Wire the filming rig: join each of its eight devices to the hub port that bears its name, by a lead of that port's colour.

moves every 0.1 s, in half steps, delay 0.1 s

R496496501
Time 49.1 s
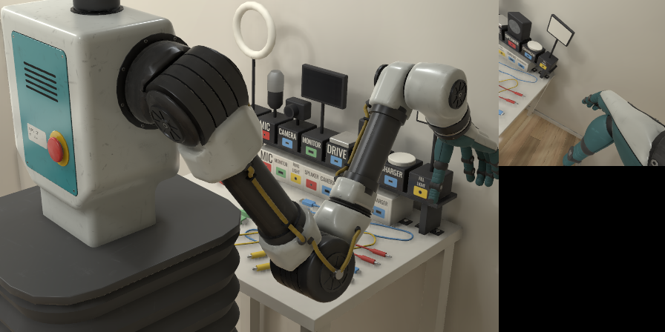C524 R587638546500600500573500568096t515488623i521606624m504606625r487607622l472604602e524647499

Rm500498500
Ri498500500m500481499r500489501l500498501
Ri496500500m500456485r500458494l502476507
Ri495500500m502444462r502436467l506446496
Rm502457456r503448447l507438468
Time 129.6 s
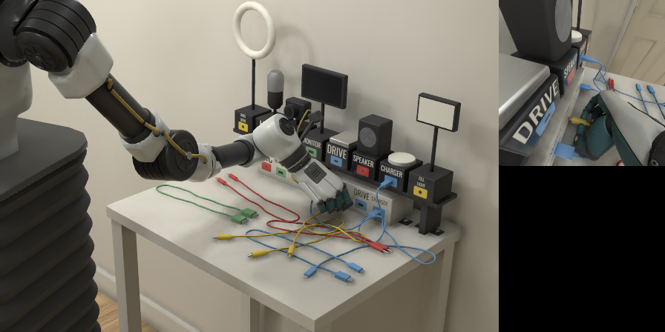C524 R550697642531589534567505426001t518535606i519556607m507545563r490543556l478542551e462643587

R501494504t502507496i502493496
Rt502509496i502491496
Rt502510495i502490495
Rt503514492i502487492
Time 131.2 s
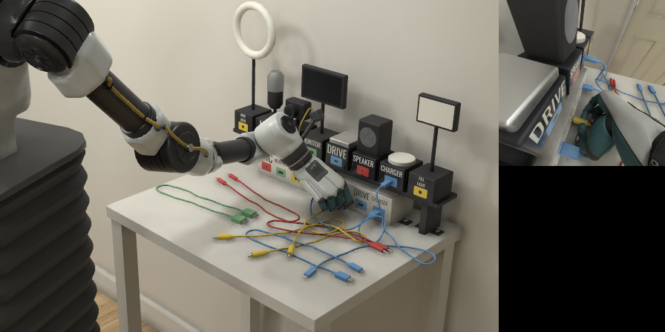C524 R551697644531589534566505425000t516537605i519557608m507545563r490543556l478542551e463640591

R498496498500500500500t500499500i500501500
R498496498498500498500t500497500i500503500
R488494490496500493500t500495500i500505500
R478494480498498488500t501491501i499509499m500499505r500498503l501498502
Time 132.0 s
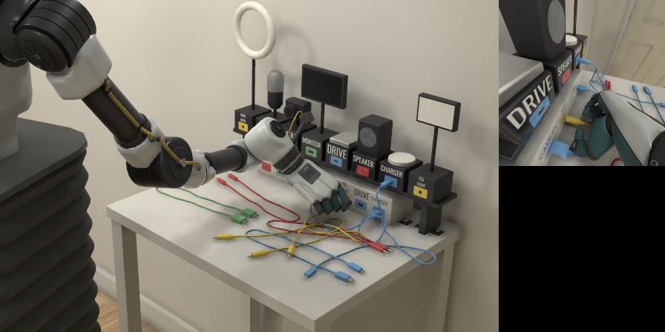C524 R548697640537587533567499426013t517527607i517567607m507543570r490541561l479540556e459645585

Rr500500502l500500502
Rm500500502r500500502l500500502
hold
Rr500500502
R498496498r500500502
Rr500500502
hold
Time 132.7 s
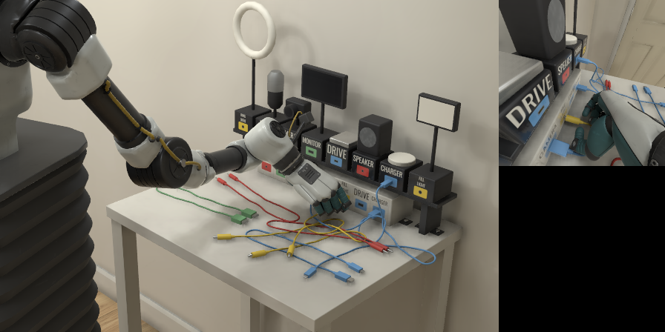C524 R548697640536587533567500426012t518528607i517566608m506543574r490540565l478540559e459645585

Rr500500501
R498498498500498500500t500505500i501495500
R499502496502496498500
R499504496502496498500i501495500
Ri500495500
Ri500495500
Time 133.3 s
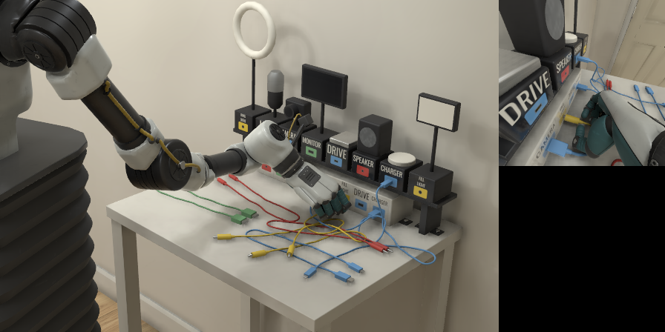C524 R548698640536587534569499428005t518532607i518562608m506543574r490540566l478540559e459646584

Rt500497500i500495500
Rt500496500i501495500
Ri501495500
R498494500i501495500
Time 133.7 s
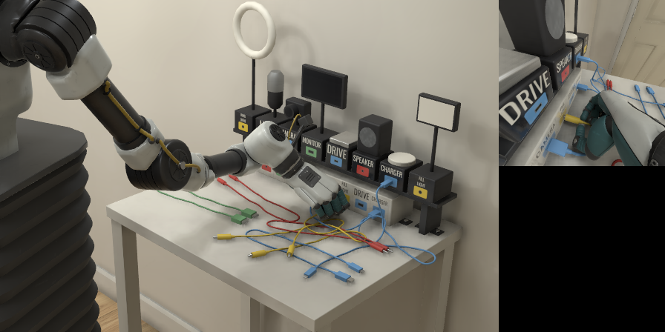C524 R549698640536587534569499428004t518531607i519556608m506543574r490540566l478540559e459646584

R498490502496504503500t500503499i500498499
R499488506497504505500t501510497i501494496m500500498r500500498l501500498
R500490510498502502500t501515493i502490492m500500497r500500497
R502492512t502517491i503487490m500500497l501500497
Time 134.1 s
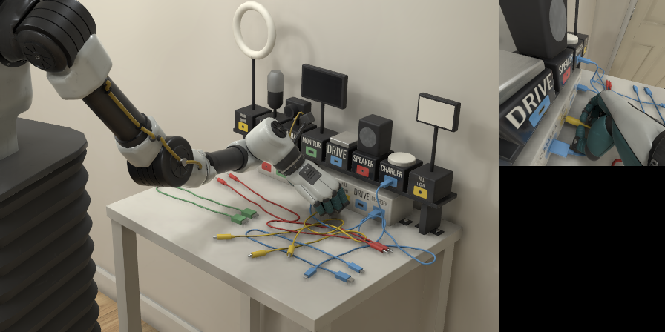C524 R549697641535588532568500426001t517532606i519553607m506543574r490540566l479540559e460645586

R507490513i503486490m500500497r500500497
R509490513t503517491i504484490m500500497r500500497l500500498
R507492513m500500497l500500498
Rm500500497r500500497l500500498
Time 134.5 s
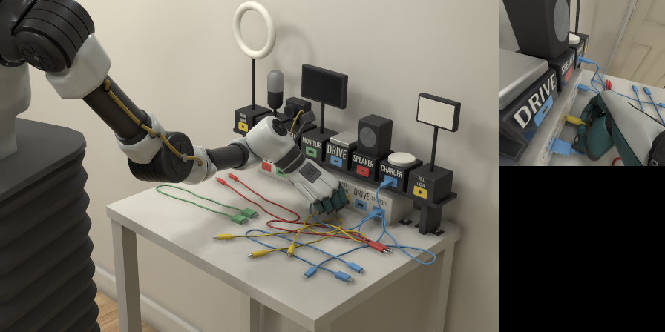C524 R549697641535588531567499426000t516535606i519553608m506543570r490540562l479540556e460643587

hold
Ri504484489m500500497r500501497l500501498
R506490511
R506490507t504517490m500500497l500501498
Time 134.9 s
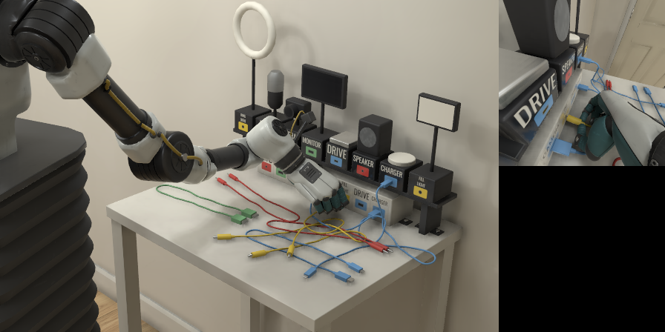C524 R549697641535588531567499426000t516535606i519553608m506543567r491540559l479540554e460643588

R508490509m500501498r499501498l500501498
R509490514
R510488518
R506486521t504517490i504484489m500501499r500502499
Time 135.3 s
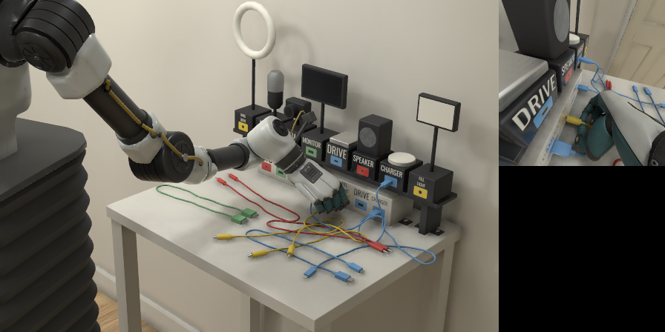C524 R549697641535588531567499426000t516535606i519553607m506544564r490542556l478541551e460643588

R508488519
R511494514
R511496514
R507494515
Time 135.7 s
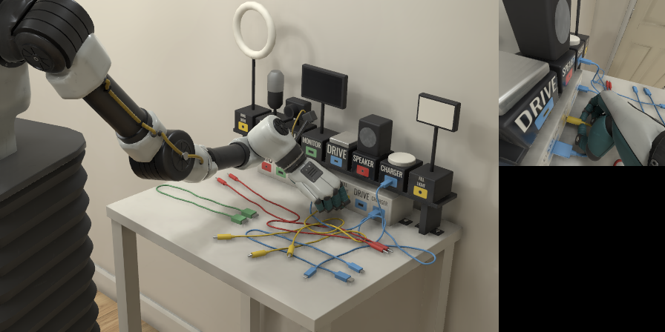C524 R550696641535588531567499426000t515536606i519553607m506545563r490543556l478541551e461643588

R503490514
hold
hold
R499492506t504514492i503486492m500500501r500500501
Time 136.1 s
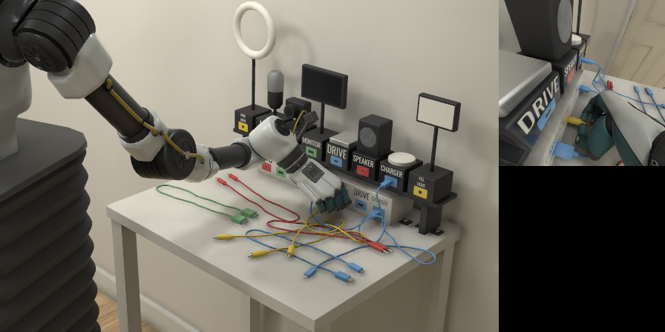C524 R550697642535588531567499426000t515536606i519553607m506545563r490543556l478541551e461642588

R496494499500500498500t503506497i501496496m500501503r500499502l501499503
R492488491t502497501i499508500m500497507r500498505l501498507
R485478485t501493502i498512501m500497508r500497508l500499505
R474470473500496500500t500492502i498513501m500499508r500498507l500499503
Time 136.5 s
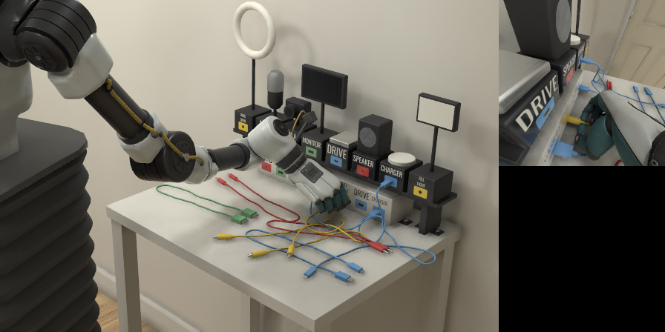C524 R549697641536588531567499426000t517536606i519554607m506545566r490542558l479540554e460644587

R462470465500492502500t500494500i499507500l500500502
R449472472500484502500t500498499i500502500m500500502r500500502
R438472486500476500500t500501499m500500501l500500502
R434478507500470500500t500501499r500500501
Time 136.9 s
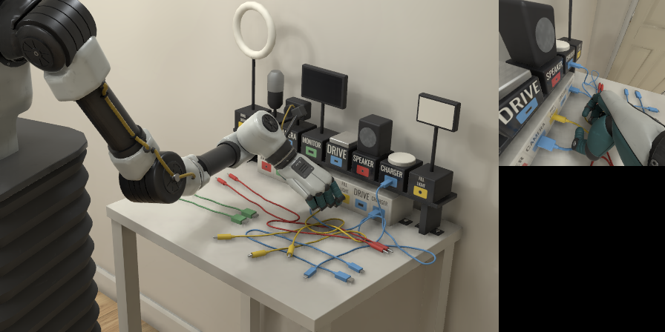C524 R542691636533588533572500430011t517528607i517566608m506543574r490540565l478540558e456650575

R433484524498468500500
R437486531498466500500l501500501
R437486531498466500500
R442488526500470500500
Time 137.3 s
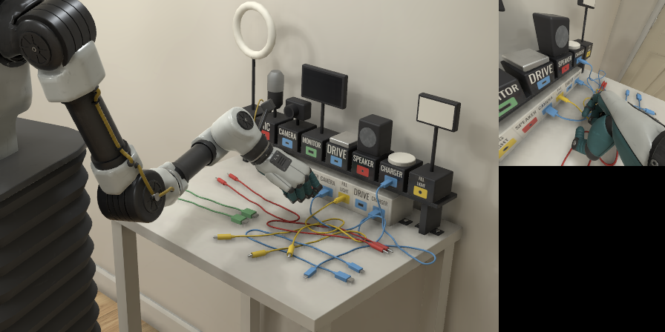C524 R528687639524589539586499449010t517529606i518565608m506543574r490540566l478539559e447655569

R448490523500474500500
R459490519500478500500
R468492515500484502500
R482494510500490502500
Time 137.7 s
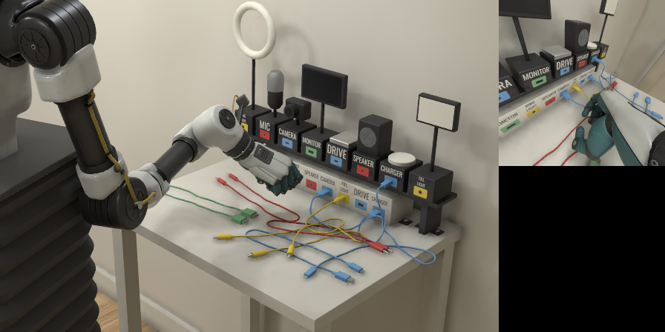C524 R517686644516589543594499466010t517529606i518565608m506543574r490540566l479539559e440657567

hold
hold
hold
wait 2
B498497502
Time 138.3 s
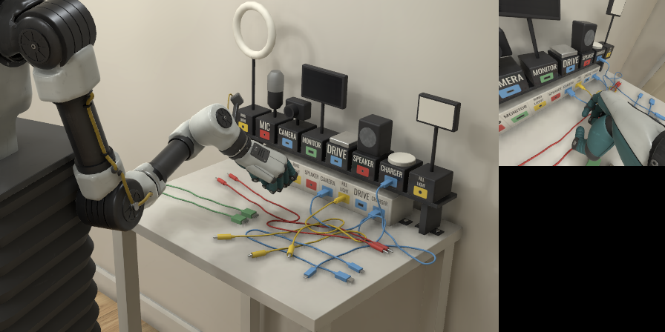C524 R515685646514589543596500471010t517529606i518565608m506543574r490540566l479539559e439657567

B496491504
B493485507
B490478510
B487473513
